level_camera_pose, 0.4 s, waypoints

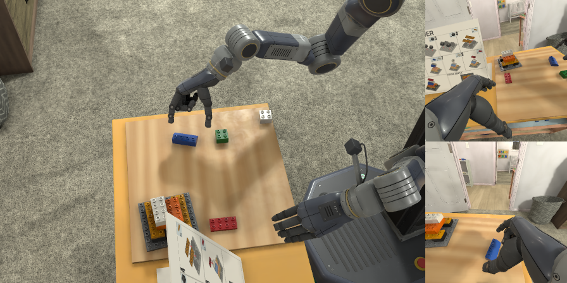R -63 1016 802, -9 82 -56, -99 -1 13, 54, tips 15 -1 125, 15 94 126, 6 44 74, -10 40 66, -21 39 59. L 189 984 523, -16 91 39, 92 0 38, 96, tips 15 12 123, 21 -106 124, 4 -106 125, -13 -107 122, -28 -104 102. Base. Camera 1103, 0 81 59, 100 0 0
R484754451491582444401499513054t500500500i500500500m500500500r500500500l500500500 L547746381484591539592500538096t500500500i500500500m500500500r500500500l500500500 B500500500

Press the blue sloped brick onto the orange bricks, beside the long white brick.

R486762458490582444402500518054m500500499
